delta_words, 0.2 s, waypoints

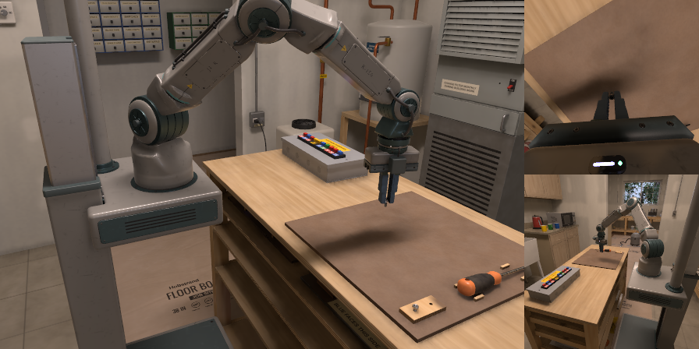R 294 415 875, 0 100 0, 99 0 11, 9. Base. Camera 521, 0 38 93, 100 0 0

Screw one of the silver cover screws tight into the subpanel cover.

R left 3 away 74 ccw 24 close 9 B500500500
